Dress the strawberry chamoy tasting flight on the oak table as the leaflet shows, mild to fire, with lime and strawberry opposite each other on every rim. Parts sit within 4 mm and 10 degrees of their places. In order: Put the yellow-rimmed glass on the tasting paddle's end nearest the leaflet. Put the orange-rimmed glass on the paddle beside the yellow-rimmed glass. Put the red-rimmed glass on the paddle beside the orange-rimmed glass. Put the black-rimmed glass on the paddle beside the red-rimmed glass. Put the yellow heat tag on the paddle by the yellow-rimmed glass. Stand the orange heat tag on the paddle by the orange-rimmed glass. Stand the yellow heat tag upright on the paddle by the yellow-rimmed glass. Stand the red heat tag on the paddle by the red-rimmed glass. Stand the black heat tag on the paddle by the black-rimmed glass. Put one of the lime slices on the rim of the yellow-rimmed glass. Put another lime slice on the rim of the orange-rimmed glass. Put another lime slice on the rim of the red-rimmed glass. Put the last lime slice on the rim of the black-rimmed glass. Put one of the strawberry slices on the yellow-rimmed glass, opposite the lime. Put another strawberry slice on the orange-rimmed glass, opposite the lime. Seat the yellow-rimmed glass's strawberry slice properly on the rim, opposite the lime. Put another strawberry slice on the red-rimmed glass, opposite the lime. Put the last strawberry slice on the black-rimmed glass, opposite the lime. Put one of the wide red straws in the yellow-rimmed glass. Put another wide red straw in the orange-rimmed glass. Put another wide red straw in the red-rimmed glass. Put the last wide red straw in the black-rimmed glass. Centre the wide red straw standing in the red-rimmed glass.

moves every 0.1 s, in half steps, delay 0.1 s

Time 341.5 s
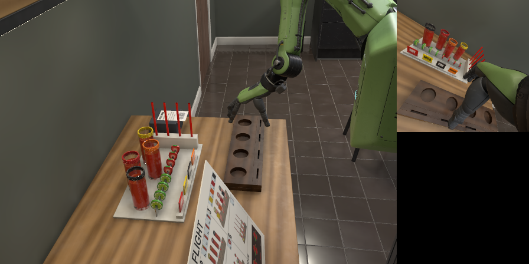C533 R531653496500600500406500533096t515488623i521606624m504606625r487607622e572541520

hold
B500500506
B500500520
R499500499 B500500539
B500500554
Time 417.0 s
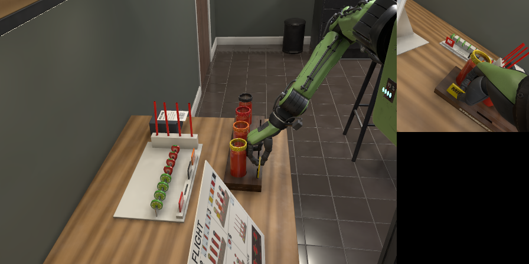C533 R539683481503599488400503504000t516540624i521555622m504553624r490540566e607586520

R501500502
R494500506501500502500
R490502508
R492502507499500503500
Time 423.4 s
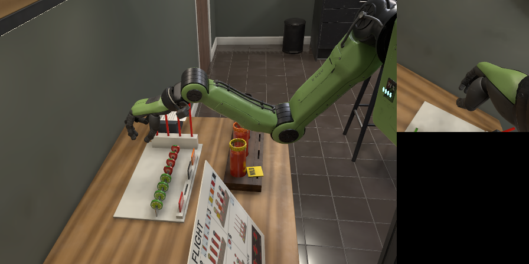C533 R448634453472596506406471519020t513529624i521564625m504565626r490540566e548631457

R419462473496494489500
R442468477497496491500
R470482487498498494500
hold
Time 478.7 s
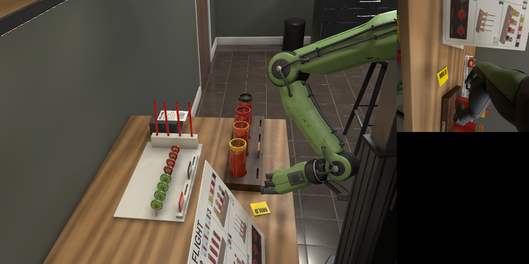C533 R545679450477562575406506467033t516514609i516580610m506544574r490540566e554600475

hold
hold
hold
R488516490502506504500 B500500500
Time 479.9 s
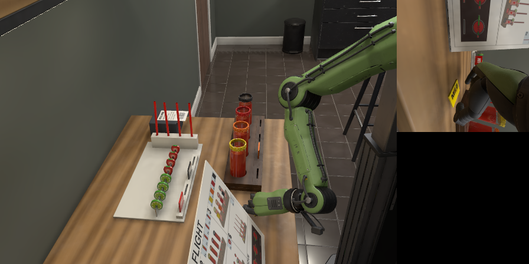C533 R534696445489563577401500486033t516514609i516580610m506544574r490540566e561616468

R500504500
hold
hold
R502504501496498499500
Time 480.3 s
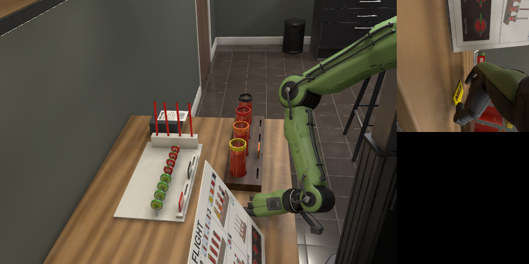C533 R534698445489566574401500486033t516514609i516580610m506544574r490540566e561616468

R502508504491498498500
R501508506491498498500
R500506503493498499500
R500504500496498499500
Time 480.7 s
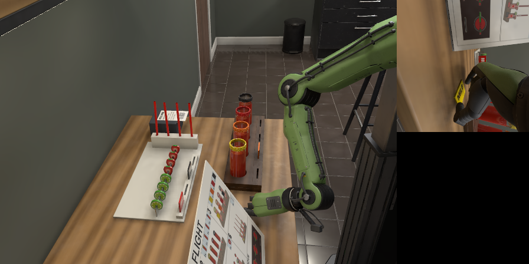C533 R534699445489569571401500484033t516514609i516580610m506544574r490540566e561614470

hold
hold
hold
R500502500497500500500
hold
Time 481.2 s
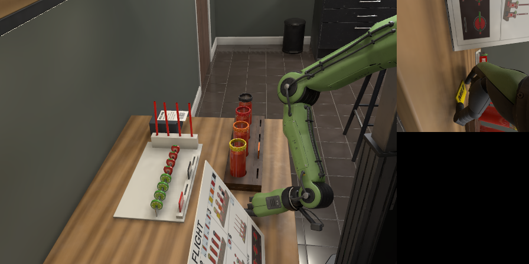C533 R534700445489571569401500484033t515514609i516580610m506544574r490540566e561614470

R502502501i500499499
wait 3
Rt502505498i501495498
R499502502
R497502500497500500500
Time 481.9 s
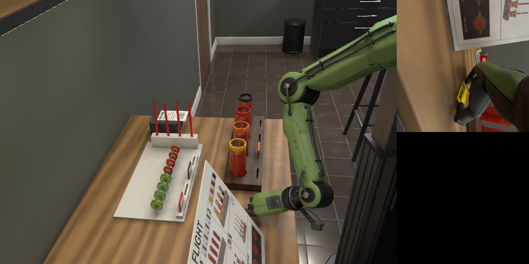C533 R534700445489572569401500484031t515515608i516578609m506544574r490540566e561614471

R498502499t501501500i500499500
Rt501503499i501496499m500500498r500500499
Rt501504499i501495499m500500497r500500497
Rm500500497
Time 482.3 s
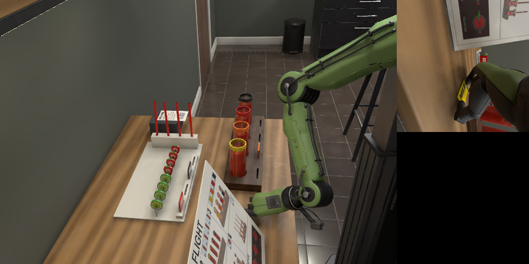C533 R534700445489572568401500484027t515518607i516577607m506544574r490540566e561613471

Rm500500497r500500497
Rm500500497r500500497
hold
Rm500500497r500500497
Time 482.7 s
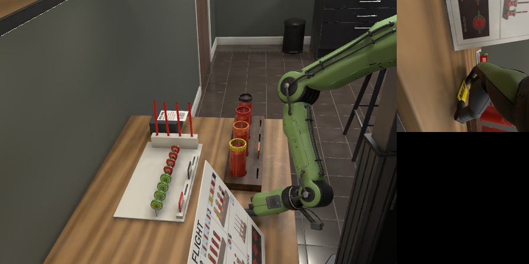C533 R534700445489572568401500484027t515518607i516577607m506544569r490540561e561613471

hold
Rm500500497r500501498
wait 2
R500498500m500501499r500501499
R500494500500496500500
R500488500
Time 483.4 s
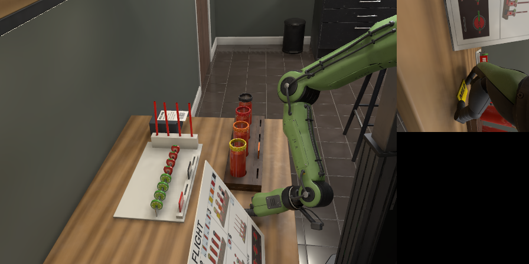C533 R534700445489573568401500484027t516518607i516577608m506544565r490542558e561613471

R500486500500494500500
R500484500500494500500
R500486500500494500500
hold
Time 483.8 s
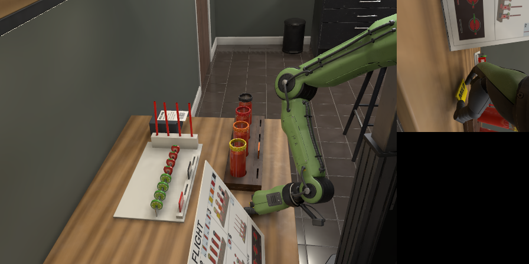C533 R534698445486573567402500480027t516518607i516577608m506545565r490542558e559611472

hold
R501500498
hold
R503496500
R502486501500496500500
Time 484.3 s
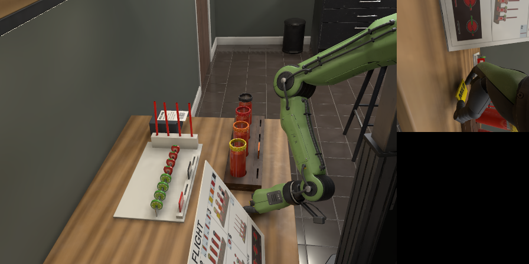C533 R534697445485573567402500479027t516518607i516577608m506545565r490542558e558610472

R502476501500490500500
R502474501504488498500
R503480500508486496500
R503490500509488495500
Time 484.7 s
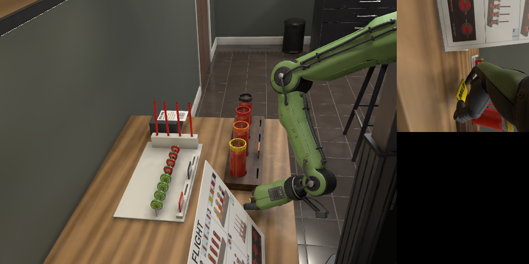C533 R534693445482572567404501473027t516518607i516577608m506545565r490542558e556606473

R501496498512490495500
R503498500514490493500
R503498500514490493500
R503498500511490493500
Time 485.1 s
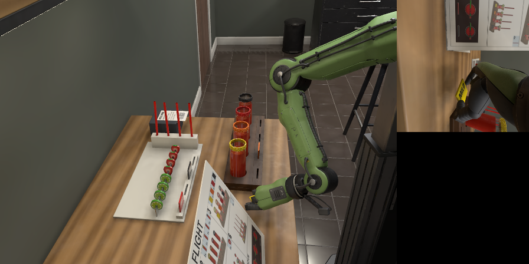C533 R534691446479567572407508465027t516518607i516577608m506545565r490542558e555605472

R503498500511490493500
R503498500514490493500
R503498500514490493500
R501498498512490495500
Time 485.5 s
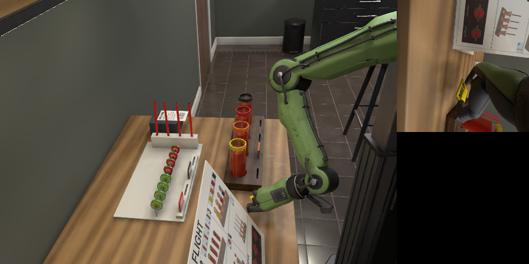C533 R534691446477562575410515460027t516518607i516577608m506545565r490542558e555605472

R501498498511490493500
R503498500511490493500
R503498500514490493500
R502496501514490493500t499503499
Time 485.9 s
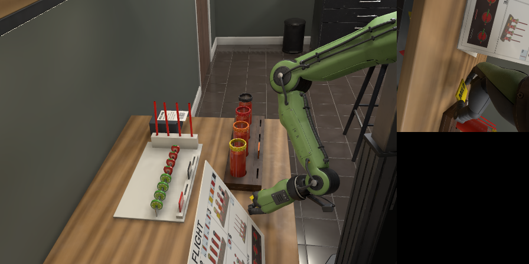C533 R535690446474556579414524455027t516518607i516577608m506545565r490542558e556606472

R502496501514490493500
R503496500512490492500
R501498498511490493500
R501498498511490493500
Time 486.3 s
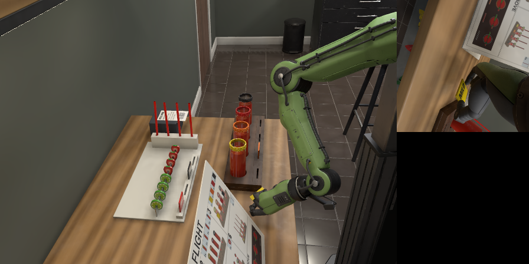C533 R535689446471550581418531451027t516518607i516577608m506545565r490542558e556606472

R503496500514490493500
R503496500514490493500
R503496500514490493500
R503496500511490493500
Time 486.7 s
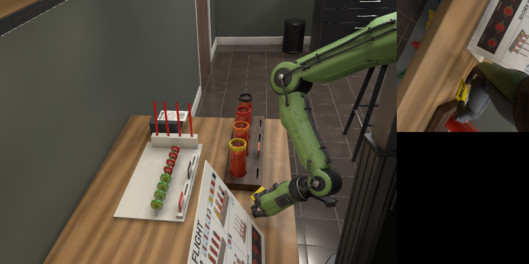C533 R535688446467545583424539449027t516518607i516577608m506545565r490542558e556607472

R503496500511490493500
R500496500514490493500
R501496498514490493500
R503496500512490495500
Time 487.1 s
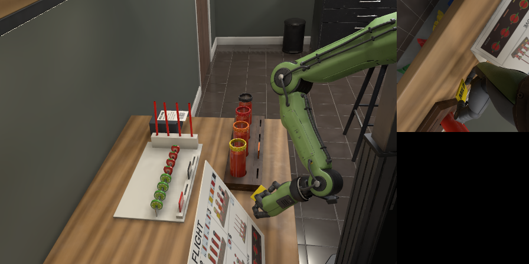C533 R535687446463539584430547447027t516518607i516577608m506545565r490542558e556607472

R503496500511490493500
R503496500514490493500
R503496500514490493500
R503496500512490495500
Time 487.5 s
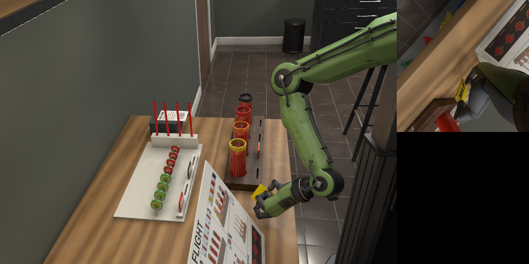C533 R535686446458532585437557447027t516518607i516577608m506545565r490542558e557608471

R503496500511490493500
R503496500512490492500
R503496500514490493500
R503496500514490493500
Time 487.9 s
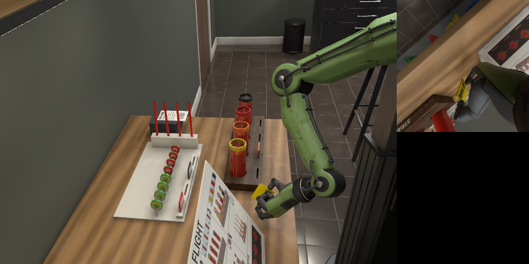C533 R536685446453528584443563447027t516518607i516577608m506545565r490542558e557608471

R502494501512490495500
R502494501511490493500
R502496501512490492500
R503496500514490493500
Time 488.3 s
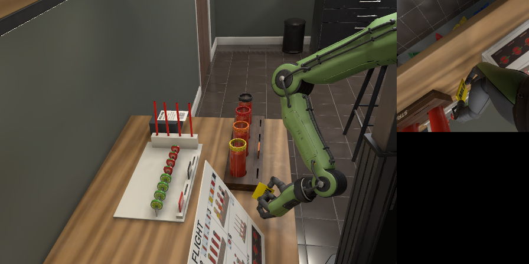C533 R536684446448523583450570449027t516518607i516577608m506545565r490542558e557608472

R503496500514490493500
R501494498512490495500
R503496500511490493500
R503496500512490492500
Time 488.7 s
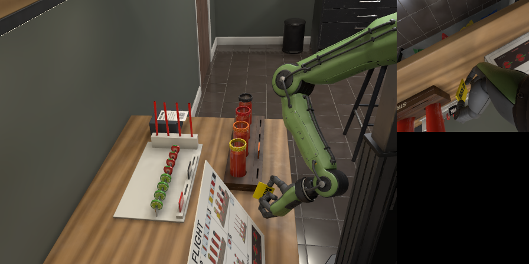C533 R536683445443518581457577453027t516518607i516577608m506545565r490542558e557608472

R502496501514490493500
R500496500514490493500
R503496500511490493500
R503498500507494495500
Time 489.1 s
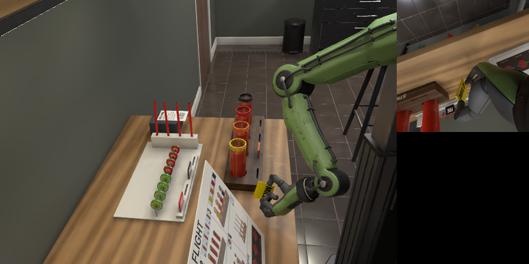C533 R536682445438514578464583457027t516518607i516577608m506545565r490542558e558609472

hold
hold
hold
R500498500505496497500
R502496501509492495500
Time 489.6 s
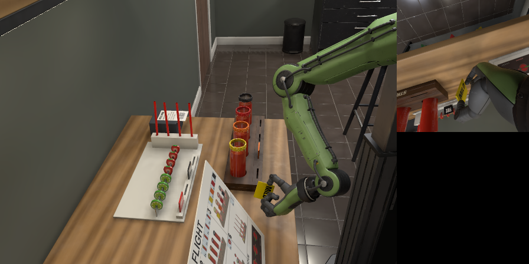C533 R536682445437513576467585459027t516518607i516577608m506545565r490542558e558609472

R503496500514490493500
R502496501514490493500
R502496501514490493500
R502496501511490493500
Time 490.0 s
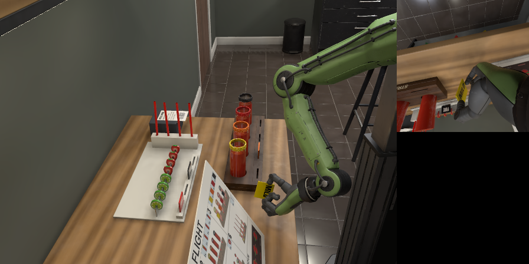C533 R536681445432509573474589464027t516518607i516577608m506545565r490542558e558609472

R503498500511490493500
R502498501514490493500
R502498501514490493500
R502496501514490493500
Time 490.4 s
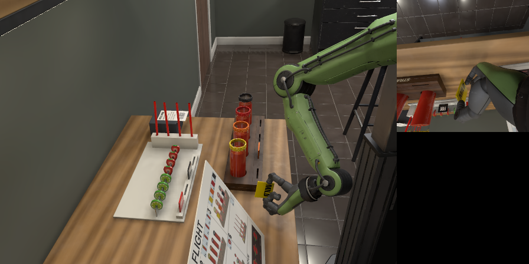C533 R536681445427507568481593470027t516518607i516577608m506545565r490542558e558609472

R503498500514490493500
R502498501514492493500
R502498501511492493500
R502498501511490493500
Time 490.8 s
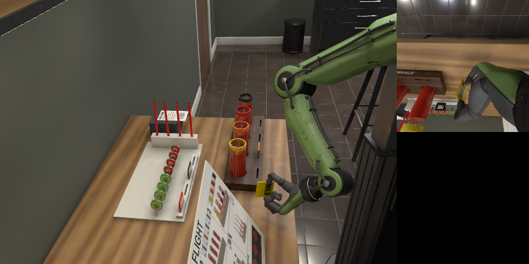C533 R536680445423504564487597478027t516518607i516577608m506545565r490542558e559610473

R502498501512490492500
R502500501514490493500
R502500501514490493500
R502500501512490492500
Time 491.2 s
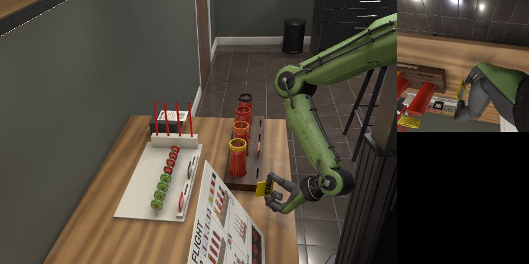C533 R536680445419503558495599487027t516518607i516577608m506545565r490542558e560610473

R502500501512490492500
R502500501514492493500
R502500501514492493500
R502500501512492492500
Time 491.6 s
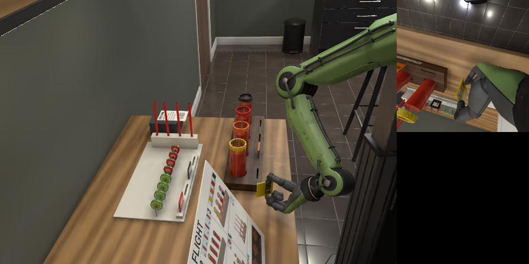C533 R536680446415503553500600495027t516518607i516577608m506545565r490542558e560611474

R502500501512490492500
R502500501512490492500
R500500500512490492500
R500502500512492492500
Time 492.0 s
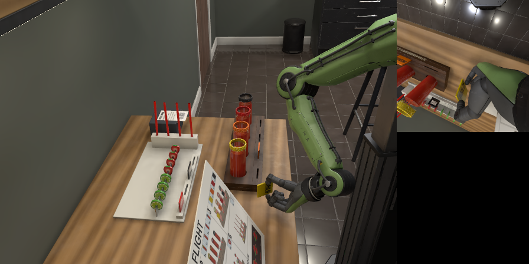C533 R537680445412503547506600504027t516518607i516577608m506545565r490542558e561611474

R500502500514492493500
R502502501514492493500
R502500501512490492500
R500502503512490492500
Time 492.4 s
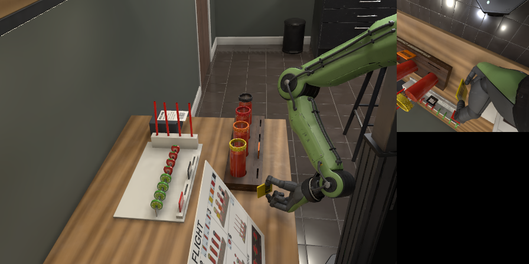C533 R536680445409504542510598514027t516518607i516577608m506545565r490542558e562612474

R500502503512490492500
R502502501512492492500
R502502501512492492500
R500502500512492492500
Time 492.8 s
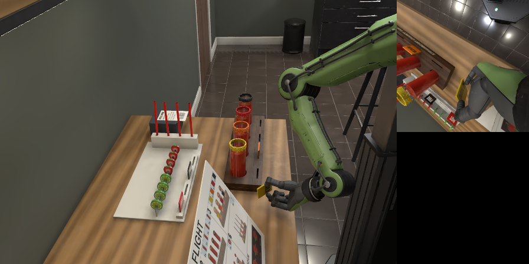C533 R536681446407506536515596523027t516518607i516577608m506545565r490542558e563612475

R499502502512490492500
R499502502512490492500
R500504503514492493500
R502504501514492493500
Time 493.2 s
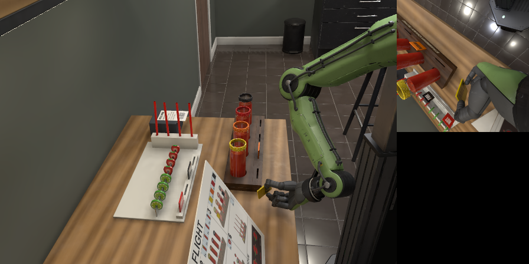C533 R536682446405508530519592534027t516518607i516577608m506545565r490542558e563613475

R500502500512492492500
R500502500512490492500
R499504502512490492500
R500504503512490492500
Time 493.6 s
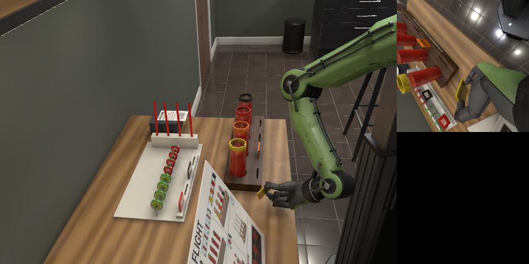C533 R536682445404511524521588543027t516518607i516577608m506545565r490542558e564614475

R500504503512492492500
R502502501514492493500
R500502500514490493500
R500504500512490492500
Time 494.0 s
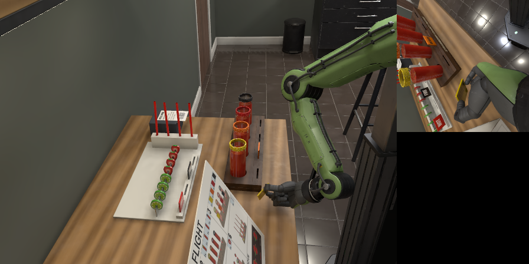C533 R536683446403515520523582552027t516518607i516577608m506545565r490542558e565614475

R500504500512490492500
R500502500512492492500
hold
R500500500504498498500
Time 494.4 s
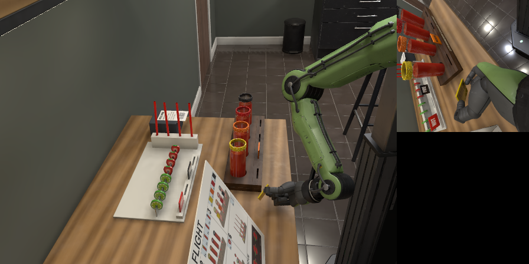C533 R536684446403519515524577560027t516518607i516577608m506545565r490542558e565615476

hold
R500500500500500500500
hold
R500502500504496498500
R499502502511492493500
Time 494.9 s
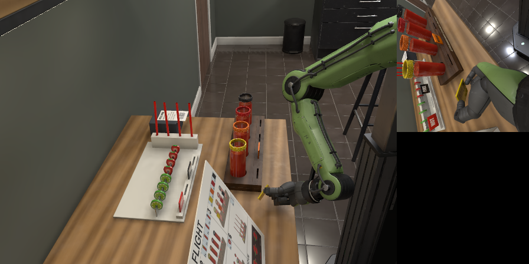C533 R536684446403519515524575561027t516518607i516577608m506545565r490542558e565615476

R499502502512490492500
R500502500512490492500
R500502500512492492500
R500502500512492492500
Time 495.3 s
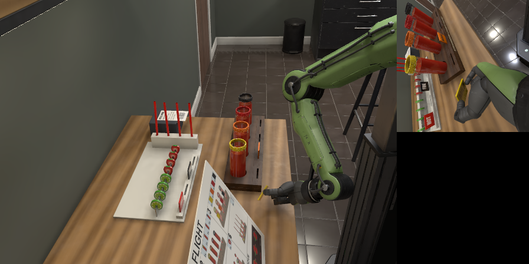C533 R536685446403523510524569568027t516518607i516577608m506545565r490542558e566615476

R500502500512490492500
R499502502512490492500
R499502502512492492500
R500502500514492493500
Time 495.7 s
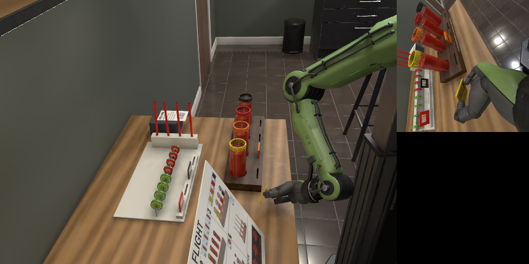C533 R536685446404528506523562575027t516518607i516577608m506545565r490542558e566615476

R498502499512490492500
R498502499512490492500
R499500502512490492500
R499500502514492493500
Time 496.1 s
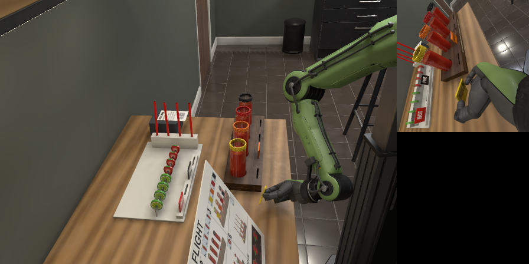C533 R535686445406534503521553582027t516518607i516577608m506545565r490542558e566615476

R499500502514492493500
R498502499512490492500
R498500499512490492500
R498500499512490492500
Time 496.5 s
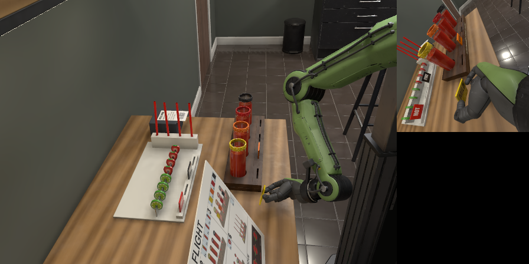C533 R535687445408539500519544588027t516518607i516577608m506545565r490542558e566615476

R500500500514492493500
R500500500514492493500
R498500499512490492500
R497500500512490492500
